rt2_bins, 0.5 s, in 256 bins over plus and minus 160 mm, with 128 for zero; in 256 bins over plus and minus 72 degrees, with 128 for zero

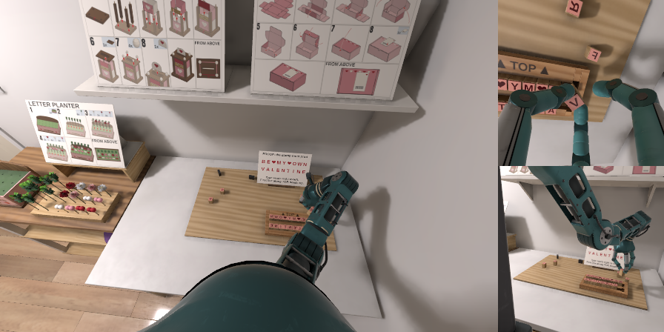R 510 -233 112, 5 -16 -99, -30 -94 13, 25, tips 0 -18 152, 22 13 152, -17 10 153. Base. Camera 107 6 844, 64 6 -76, 9 -100 0

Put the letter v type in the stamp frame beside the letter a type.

0 78 123 116 127 112 57 238 128 128 128 128 128 128 128 128 128 128 128 128
